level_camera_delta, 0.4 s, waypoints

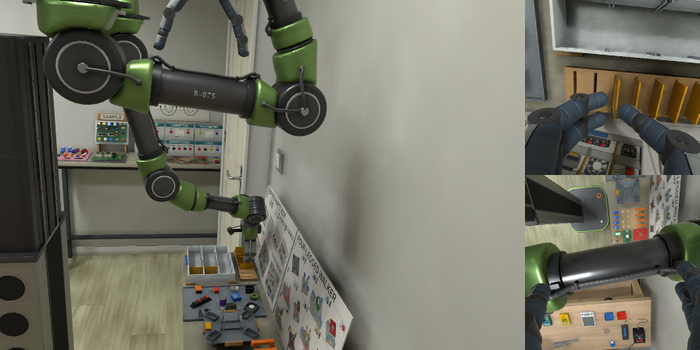R -106 6 772, 0 100 0, 98 0 19, 126, tips 0 -75 146, 12 74 147, -12 74 147. L 3 761 1394, 0 100 0, -19 0 98, 11, tips 0 15 146, 12 -13 146, -12 -13 146. Base. Camera 1625, 2 30 95, 100 -8 0

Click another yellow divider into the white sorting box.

R500500500 L498529503500500500501t500500500i500500500m500500500 B500500500
